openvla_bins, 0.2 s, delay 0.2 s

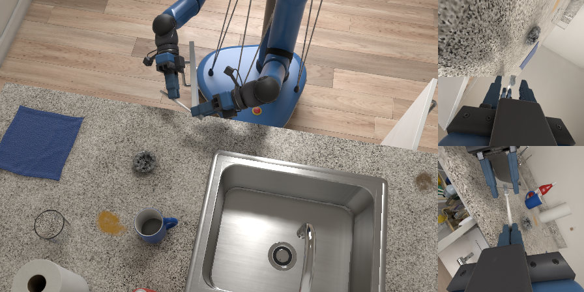R -141 -160 1373, 14 99 -8, -38 -2 -92, 7. L -62 -104 1339, -90 26 36, -38 -2 -92, 40. Camera 2058, 0 -41 -91

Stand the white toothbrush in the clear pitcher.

128 128 128 128 128 128 0 128 128 128 128 128 128 1
